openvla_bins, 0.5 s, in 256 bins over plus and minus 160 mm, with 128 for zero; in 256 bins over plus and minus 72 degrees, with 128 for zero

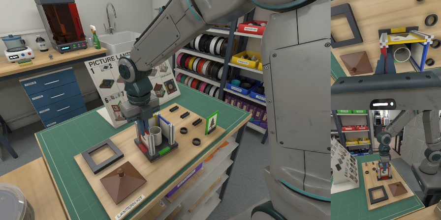R -73 71 578, 3 82 57, 81 -35 47, 3. Camera 492, -2 -82 -57

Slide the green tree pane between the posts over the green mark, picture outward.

128 119 121 128 128 128 44
